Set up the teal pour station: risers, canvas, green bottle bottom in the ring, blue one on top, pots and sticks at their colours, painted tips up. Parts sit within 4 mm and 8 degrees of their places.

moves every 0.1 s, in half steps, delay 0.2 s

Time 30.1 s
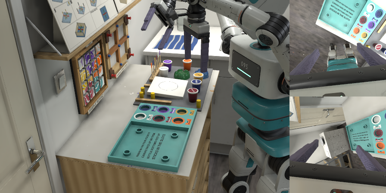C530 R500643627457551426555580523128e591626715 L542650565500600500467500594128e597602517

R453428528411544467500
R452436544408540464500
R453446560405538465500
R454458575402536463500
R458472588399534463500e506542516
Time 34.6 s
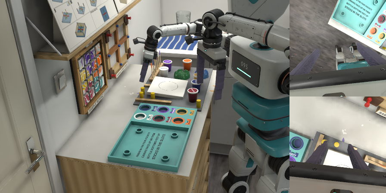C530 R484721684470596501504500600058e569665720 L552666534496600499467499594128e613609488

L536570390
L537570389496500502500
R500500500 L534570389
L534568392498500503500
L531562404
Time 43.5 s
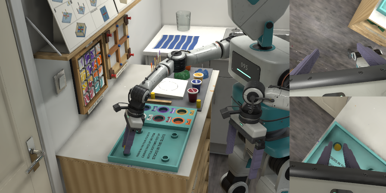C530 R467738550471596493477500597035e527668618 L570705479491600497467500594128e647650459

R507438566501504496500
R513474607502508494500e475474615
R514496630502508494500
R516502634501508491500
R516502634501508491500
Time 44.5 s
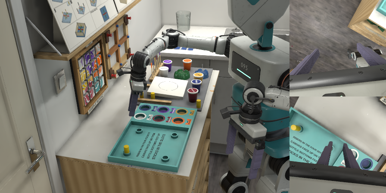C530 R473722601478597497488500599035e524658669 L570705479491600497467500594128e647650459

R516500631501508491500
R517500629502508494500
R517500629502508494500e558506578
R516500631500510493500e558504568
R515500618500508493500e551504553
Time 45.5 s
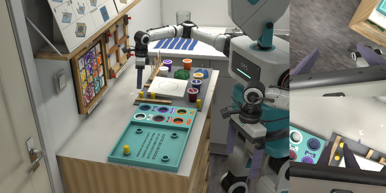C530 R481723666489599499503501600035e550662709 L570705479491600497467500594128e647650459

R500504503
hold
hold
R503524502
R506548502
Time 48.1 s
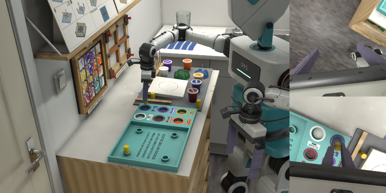C530 R489728635490599501504500600020e538662697 L570705479491600496467500594128e647650459

R523502377e455490407
R522502378e462494405
R524504380e468500399
R524504380e476498395
R525504378
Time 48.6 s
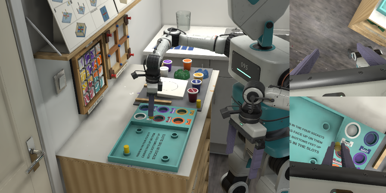C530 R496729601490600501504499600020e525660672 L570705479491600496467500594128e647649459

R525504378
R525506378
R524508380
R522506381e521502383
R519506389e529502396
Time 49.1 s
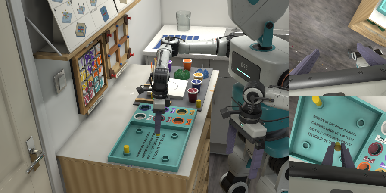C530 R502730571490600501504499600020e522661641 L570705479491600496467500594128e647650459

R515508406e532506405
R512514435
R506518463
R501514481
R499508492
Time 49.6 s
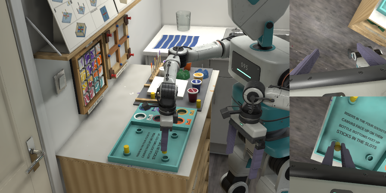C530 R508733541490600501504499600020e529663614 L570705479491600496467500594128e647650459

hold
hold
hold
R500506503
R502510504
R502512501
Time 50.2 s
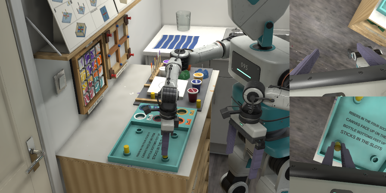C530 R508735538490599500504500600020e530664612 L570705479491600497467500594128e647650459

R500512500
R500520500
R500532500
R499538502
R499540502
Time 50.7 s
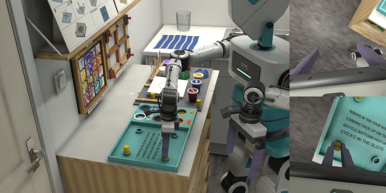C530 R509738538490599500504500600020e530666612 L570705479491600497467500594128e647650459

R499534502
R500530503
R500514503
R500500503
R502496501
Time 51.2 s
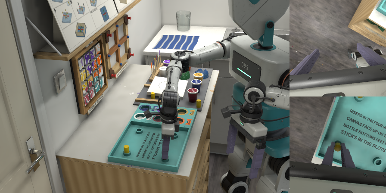C530 R509740538489599500504501600021e530667612 L570705479491599496467500594128e647650459

hold
hold
hold
R500500500500500500500
hold
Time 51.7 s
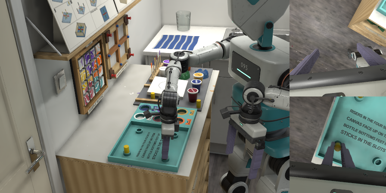C530 R509740538489599500503500600020e530667612 L570705479491600497467500594128e647650459

hold
hold
R500500500500500500515
hold
hold
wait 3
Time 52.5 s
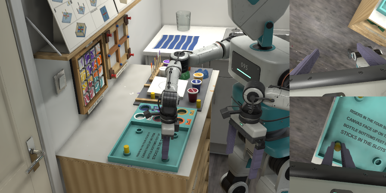C530 R509740538489599500503500600021e530667612 L570705479491600497467500594128e647650459

R500498500
R502480501
R500454503
R499428509501498498500
R497414522501494498500
R495434560500482500500
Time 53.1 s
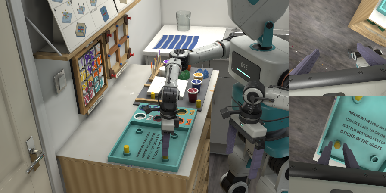C530 R509733539490599500503500600035e530665613 L570705479491600497467500594128e647650459

R491472599500470500500e461480607
R488494624500464500500e464490631
R489502630501464498500e476500632
R491502628501462498500e488508631
R489502627501462498500e501510630
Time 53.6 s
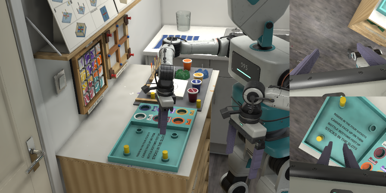C530 R506721562489599497480501598035e523658634 L570705479491600497467500594128e647650459

R489502627503462500500e513506627
R491504628503462500500e524510622
R491504628503462500500e535510620
R491504628501464498500e545506613
R491502628501464498500
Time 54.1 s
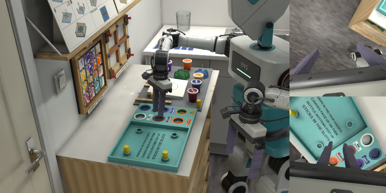C530 R504721596490599494447500585035e525660670 L570705479491600497467500594128e647650459

R489500627503462500500
R490500625503462500500
R490502625503462500500
R490502625503462500500
R490500625501464498500
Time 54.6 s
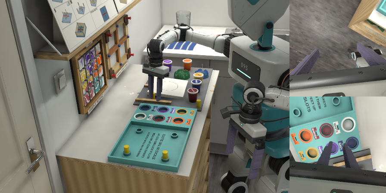C530 R501721627493599492423500564035e540663699 L570705479491600497467500594128e647650459

R491502616501466498500
R492504602502470501500
R493510573502478501500
R495514545502486501500
R497514522502492501500
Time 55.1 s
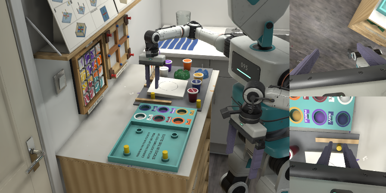C530 R499722659496599490407500536035e558665714 L570705479491600497467500594128e647650459

R499510509
hold
hold
hold
R501524498
R501548498
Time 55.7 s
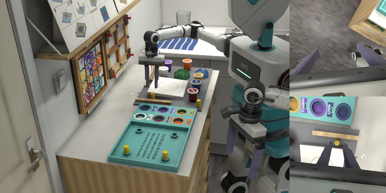C530 R498725666497599490404500529035e561666716 L570705479491600497467500594128e647650459

R500560500
R500556500
R500538500
R500518500500500500464
hold
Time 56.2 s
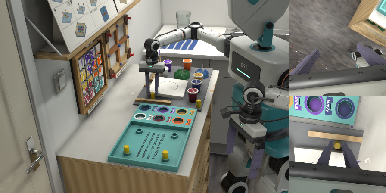C530 R498735666497599490404500530035e561667716 L570705479491600497467500594128e647650459

hold
hold
hold
hold
R500496500
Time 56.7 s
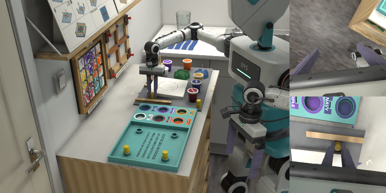C530 R498739666497599490404500530020e561668716 L570705479491600497467500594128e647650459

R500478500
R499456494
R494444471
R487446442e457486474 Le500500500
R478470409e437486458
R472494387e422490440
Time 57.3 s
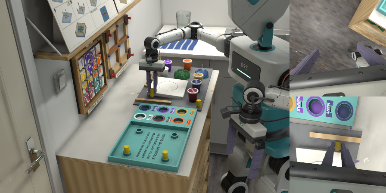C530 R498732665497599490405500530020e560667715 L570705479491600497467500594128e647650459

R470510379
R470510376
R472508377
R472508377
R472508377e443496401
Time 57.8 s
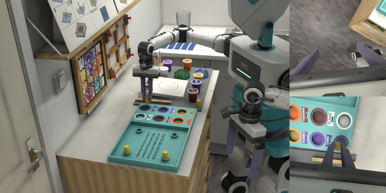C530 R490728634497600491404500530020e539665698 L570705479491600496467500594128e647650459

R472508380e450496397
R474510391e463498403
R478516409
R483518437
R489522463
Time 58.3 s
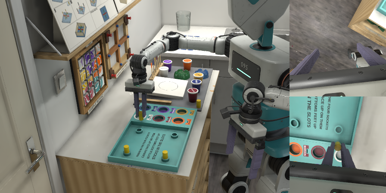C530 R483731601498600491404500529020e525665671 L570705479491600496467500594128e647650459

R494518484
R499508494
hold
hold
hold
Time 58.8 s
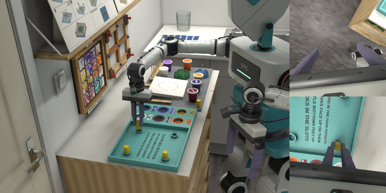C530 R480735591497599491404500530020e522667662 L570705479491600496467500594128e647650459

R500506500
R502510501
R502512501
R500512500
R500520500
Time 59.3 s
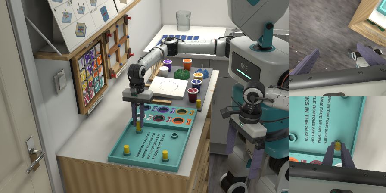C530 R481736591497599490404500530020e522667662 L570705479491600497467500594128e647650459

R500532500
R500538500
R500540500
R500538500
R500530503
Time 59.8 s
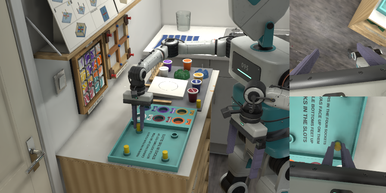C530 R481739591496599490404499530021e522669662 L570705479491599496467500594128e647650459

R500516503
R500502503
R502498501
hold
hold
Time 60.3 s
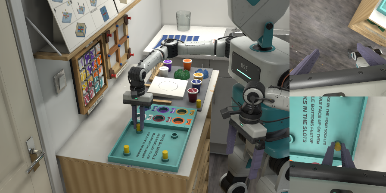C530 R481740591496599490404500530020e522669662 L570705479491600497467500594128e647650459

hold
R502498501501500498515
hold
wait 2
R500494500
R498476499
